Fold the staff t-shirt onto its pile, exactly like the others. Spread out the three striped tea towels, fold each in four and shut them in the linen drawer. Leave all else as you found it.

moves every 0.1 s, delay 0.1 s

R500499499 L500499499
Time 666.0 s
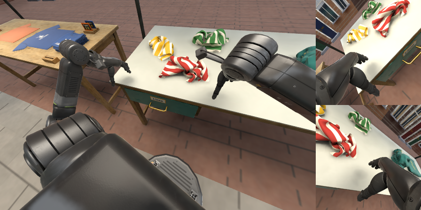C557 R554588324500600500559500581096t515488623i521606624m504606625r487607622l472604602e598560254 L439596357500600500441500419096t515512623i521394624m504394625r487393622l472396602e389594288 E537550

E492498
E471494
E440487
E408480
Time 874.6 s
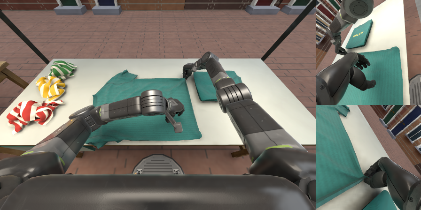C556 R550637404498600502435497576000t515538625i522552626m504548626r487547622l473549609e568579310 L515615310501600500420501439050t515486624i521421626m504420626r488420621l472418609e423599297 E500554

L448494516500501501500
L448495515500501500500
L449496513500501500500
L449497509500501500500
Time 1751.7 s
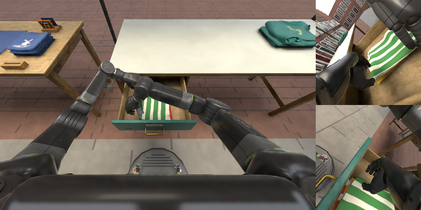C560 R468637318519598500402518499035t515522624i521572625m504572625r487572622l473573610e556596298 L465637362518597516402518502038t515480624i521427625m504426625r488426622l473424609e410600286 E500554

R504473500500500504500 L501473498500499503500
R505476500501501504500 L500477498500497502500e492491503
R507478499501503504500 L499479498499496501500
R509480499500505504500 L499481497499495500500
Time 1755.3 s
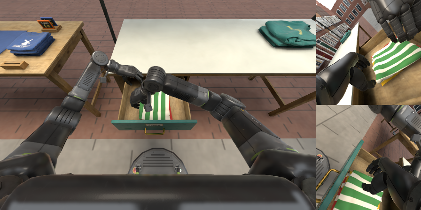C560 R477624318517598505402517509038t515520624i521574625m504574625r487574622l473576610e566593299 L464626361520597510402521496050t515486624i521421625m504420625r488420622l473418609e408597287 E500554

R486524498501497497500 L508519500500502500500
R487524499501497497500 L508519500
R489523500501497496500 L508519500501501500500
R492521499500497496500 L507518500501502500500
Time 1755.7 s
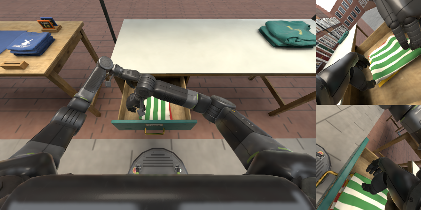C560 R471634318522597507402522505038t515520624i521574625m504574625r487574622l473576610e559595299 L467635361521597509402521499050t515486624i521421625m504420625r488420622l473418609e411599287 E500554

R495519498500497497500 L506517500500502500500
R498517499 L505515499
R500516499501499500500 L505514499
R502514499 L504513499
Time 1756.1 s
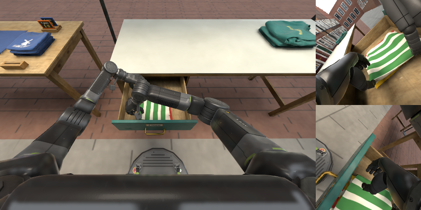C560 R469644318526596508404526501038t515520624i521574625m504574625r487574622l473576610e554598297 L469644361521597508402521501050t515486624i521421625m504420625r488420622l473418609e415601287 E500554

R503513499 L504513499
R505512500 L503512499
R505511499 L502511499
R505508499 L502508499
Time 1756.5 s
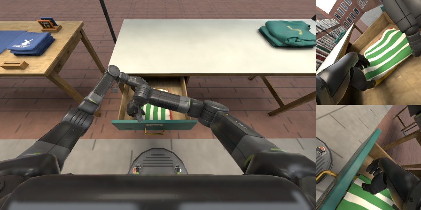C560 R470650318526596509404526501038t515520624i521574625m504574625r487574622l473576610e555600295 L471649361521597508402521501050t515486624i521421625m504420625r488420622l473418609e418603287 E500554

R505505499 L502505499
L501502500
R502500499
hold
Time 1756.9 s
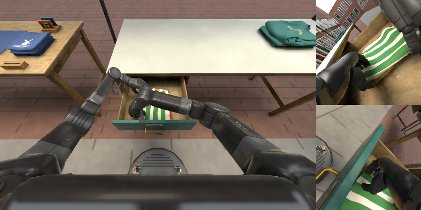C560 R471652318526596509403526501038t515520624i521574625m504574625r487574622l473576610e556601295 L471652361521597508402521501050t515486624i521421625m504420625r488420622l473418609e418603287 E500554

hold
Rt500504500i500497500m500497500r500496500l500498500 L501499499t500496500i500503500m500503500r500504500l500503500
Rt500505500i500496500m500495500r500495500l500497500 Lt500494500i500505500m500505500r500505500l500505500
Rt500505500i500496500m500495500r500495500l500497500 L501500499i500505500r500505500
Rt500504500i500496500m500495500r500495500l500496500 Lt500496500i500505500m500505500r500506500l500504500
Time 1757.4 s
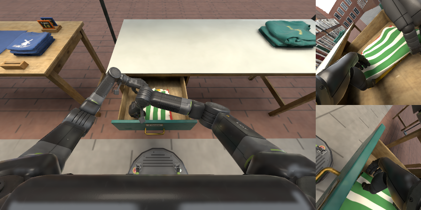C560 R471652318526596509403526501031t515524624i521570625m504570625r487570622l473574610e556601295 L471652361521597509402521501042t515482624i521425625m504424625r488424622l473422609e418603287 E500554

Rt500504500i500496500m500495500r500495500l500496500 Lt500497500i500505500m500505500r500506500l500504500
Rt500504500i500496500m500495500r500495500l500496500 Lt500497500i500505500m500505500r500506500l500504500
Rt500504500i500496500m500495500r500495500l500495500 Lt500497500i500505500m499505500r500506500l500505500
Rt500504500i500496500m500495500r500495500l500495500 Lt500497500i500505500m499505500r500506500l500505500
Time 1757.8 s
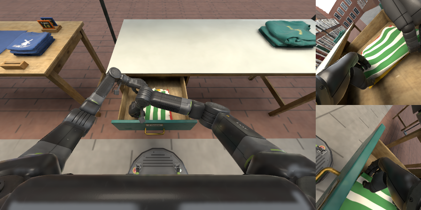C560 R471652318526596509403526501021t515529624i521566625m504564625r487564622l473569610e556601295 L471652361521597509402521501033t515478624i521431625m504430625r488431622l473427609e418603287 E500554

Rt500504500i500496500m500495500r500495500l500495500 Lt500497500i500505500m500505500r500506500l500505500
Rt500504500i500496500m500495500r500494500l500494500 Lt500497500i500505500m500505500r500506500l500505500
Rt500504500i500496500m500495500r500494500l500494500 Lt500496500i500505500m500505500r500506500l500505500
Rt500504500i500496500m500495500r500494500l500494500 Lt500496500i500505500m500505500r500506500l500505500
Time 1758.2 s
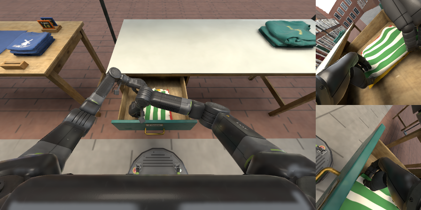C560 R471652318526596509403526501012t515533624i521561625m504558625r487558622l472563610e556601295 L471652361521597509402521501024t515475624i521436625m504435625r488438622l473433609e418603287 E500554

Rt500504500i500496500m500495500r500494500l500494500 Lt500496500i500505500m500505500r500506500l500505500
Rt500505500i500495500m500495500r500494500l500494500 Lt500496500i500505500m500505500r500506499l500505500
Rt500505500i500495500m500494500r500494500l500494500 Lt500496500i500506500m500505500r500506499l500505500
Rt500507499i500494499m500493499l500494499 Lt500495500i500506500m500506500r500505500l500505500
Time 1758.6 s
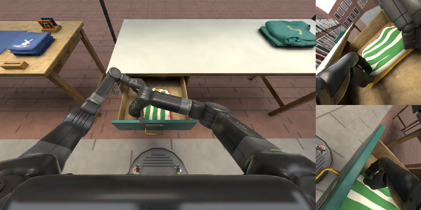C560 R471652318526596509403526501005t515536625i521557626m504553626r487550622l472554610e556601295 L471652361521597509402521501012t515470624i521443626m504442626r488447622l473440609e418603287 E500554

Rt500503499i500493499 Lt500495500i500506500m500506500r500504500l500505500
Ri500492499 Lt500495500i500506499m500506500r500504500l500505500
Lt500495500i500506498m500506499l500505500
Rt500508498i499496498 Lt500494500m500505499l500505500
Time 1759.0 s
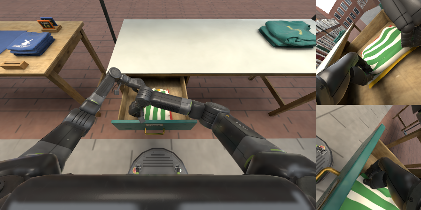C560 R471652318526596509403526501004t515533626i522554627m504550627r487547622l472550609e556601295 L471652361521597509402521501002t515466624i521449626m504448626r488452622l473445609e418603287 E500554

Rt501520494i499491496m501494497 Lt500496499i500502499m500502499l500504500
R501498499t503531488i498486494m501491495 L500498499t501484495i499508497m501505497
R501495499500500501500t504537483i498481492m501488494 L501495499t503473489i498514494m501509495
R502492500 L502491499501500501500t504466484i498519491m501511494
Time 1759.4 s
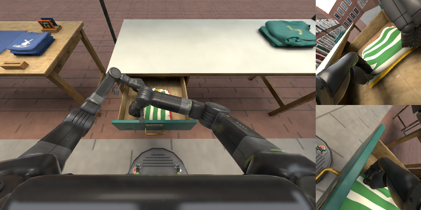C560 R471652318526596509403526501001t515535625i522553626m504550627r487547622l472550609e556601295 L471652361521597509402521501000t515465625i521450625m504450626r488453622l473451610e418603287 E500554

R503488500499500502500i499480491 L503487500501500502500i500518492
R500499499500500500500 L500502499500500500500m503510495
Rm504488493
L500504498499500499500i499518491
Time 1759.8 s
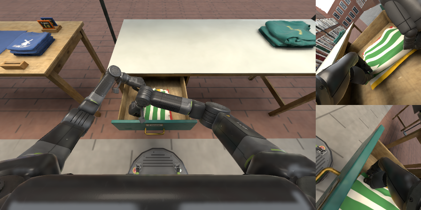C560 R471651318526596509403526501000t515537625i519554626m501550627r487547622l472550609e557601295 L471650362520598509402520501000t515464625i520451625m503451626r488453621l473451609e418603287 E500554

hold
hold
hold
hold
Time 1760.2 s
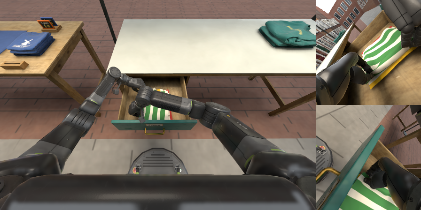C560 R471651318526596509403526501000t516538625i519555627m503550627r487547622l472550609e557601295 L471651361521597508402521501000t516464625i521451625m508450626r488453622l473451609e418603287 E500554

hold
hold
R500498499
hold
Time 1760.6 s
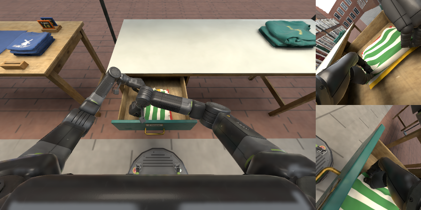C560 R472651318526596509403526501000t516538625i519555627m503550627r487547622l472550609e557601295 L471651361521597508402521501000t516464625i521451625m508450626r488453622l473451609e418603287 E500554

hold
hold
hold
hold
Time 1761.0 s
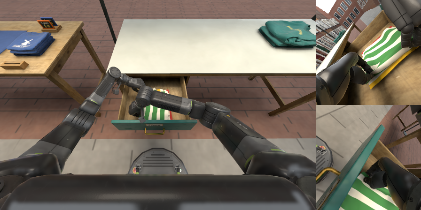C560 R471651318526596509403526501000t517539624i519556627m503550627r487547622l472550609e557601295 L471651361521597508402521501000t516464625i521451625m508450626r488453622l473451609e418603287 E500554

hold
hold
hold
hold
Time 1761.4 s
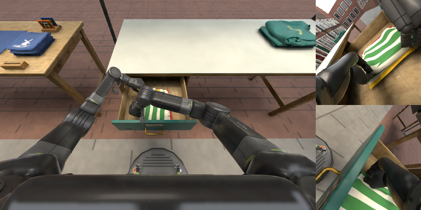C560 R472651318526596509403526501000t517539624i519556627m503550627r487547622l472550609e557601295 L471651361521597508402521501000t516464625i521451625m508450626r488453622l473451609e418603287 E500554

hold
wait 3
R501498499 L501498499
R501497499 L501496499
R501495500 L500495499
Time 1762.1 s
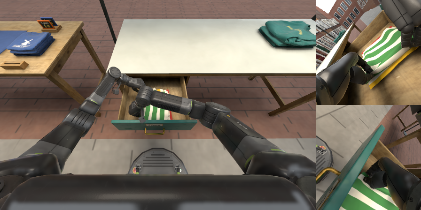C560 R472651318526596509403526501000t517539624i519556627m503550627r487547622l472550609e557601295 L471651361521597508402521501000t516464625i521451625m508450626r488453622l473451609e418603287 E500554

R500495500 L500495499
R500494499 L501494499
R501494499 L501494499
R501494500 L501494500
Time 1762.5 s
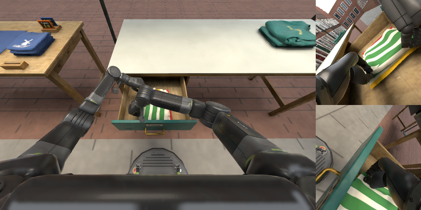C560 R471649318526596509403526501000t517539624i519556627m503550627r487547622l472550609e557600295 L471649361521597508402521501000t516464625i521451625m508450626r488453622l473451609e417603287 E500554

R501495500 L501495500
R500495499 L501495499
L500496499
hold
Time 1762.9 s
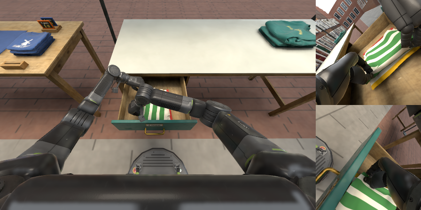C560 R471648318526596509403526501000t517539624i519556627m503550627r487547622l472550609e557599296 L471648361521597508402521501000t516464625i521451625m508450626r488453622l473451609e417602287 E500554

hold
hold
R503494499500500501500 L503494499500500501500
R505489499500500502500 L505489499501500502500
R506485499499500503500 L506485499502500502500
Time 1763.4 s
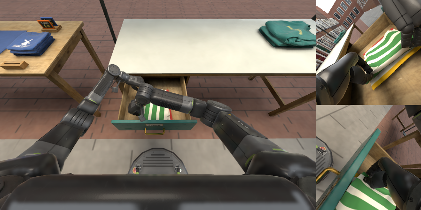C560 R472646318524597509403524501000t517539624i519556627m503550627r487547622l472550609e558599296 L472646361520598509402520501000t516464625i521451625m508450626r488453622l473451609e417602287 E500554

R507483499499500503500 L507483499501500503500
R507482500499500503500 L507481499501500503500
R507481499498500504500 L507480499501500503500
R507481499498500504500 L507481499501499503500
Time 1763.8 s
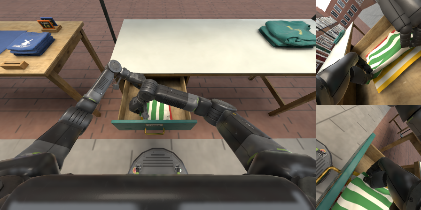C560 R474640318520598507402521500000t517540624i519556627m503550627r487547622l472550609e561598296 L474639361516598510401516501000t516464625i521450625m508450626r488453622l473451609e416601288 E500554

R507481500499500504500 L507481499502500503500
R507481500499500503500 L507481499502500503500
R507481499499500503500t502531485 L507481499501500503500
R507480499499500503500 L507481499
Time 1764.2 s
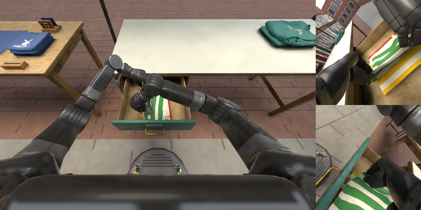C560 R476632318515599505401515500000t517540624i519557627m503550627r487547622l472550609e565597297 L476632361512599512401512501000t516464625i521450625m508450626r488453622l473451609e415599290 E500554

R507481499499500503500 L507480500500500502500
R507481499499500503500 L507480500501500502500
R507481498499500503500 L507481499501500502500
R506481499499500502500 L506481499501499502500
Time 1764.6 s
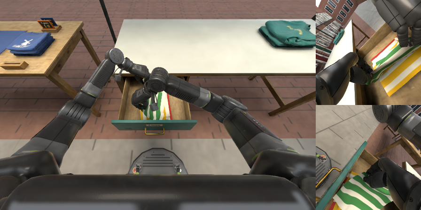C560 R479625318511599504401511500000t518540624i519557627m503550627r487547622l472550609e569595298 L478625361509599513400509501000t516464625i521450625m508450626r488453622l473451609e416596292 E500554

R505481499498500502500 L505481499500499503500
R504481499498500503500 L503480499
R502481499499500503500 L502480500501500502500
R501481499499500503500 L501481499501500502500
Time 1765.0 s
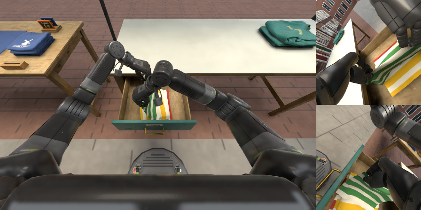C560 R481616318507600502400507500000t518540624i519557627m503550627r487547622l472550609e571592299 L480616361505599514400505500000t516464625i521450625m508450626r488453622l473451609e416592295 E500554

R500480499 L501480499501500502500
R501480499500500502500 L500480499501499502500
R500480499500500503500 L499480500501500502500
R499481499499500503500 L499480499500500502500
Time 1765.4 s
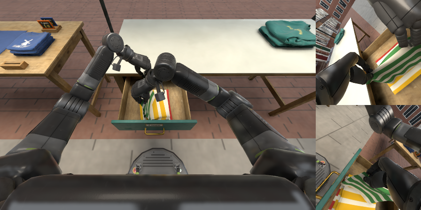C560 R480609318504600501400504499000t518540624i519557627m503550627r487547622l472550609e571590300 L480609361503599515400503499000t516464625i521450625m508450626r488453622l473451609e416590297 E500554

R498481499499500502500 L499481499500500502500m497511494
R498484499500500502500 L498484499
R499488499 L498488499501500501500
R500493499 L499493499
